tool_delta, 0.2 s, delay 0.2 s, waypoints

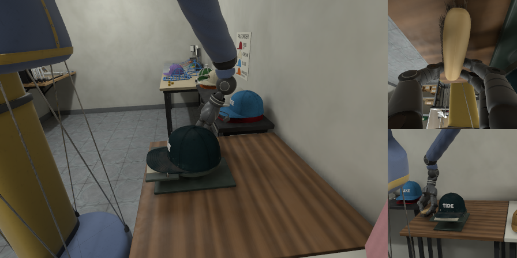R -8 413 796, -47 88 9, -17 1 -98, 31, tips 0 -26 176, 15 27 177, -15 27 178. Base. Camera 469, -1 42 91, 100 3 0

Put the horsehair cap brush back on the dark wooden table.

R506501511500500501486t500528488i500476492m500477492 B500500500
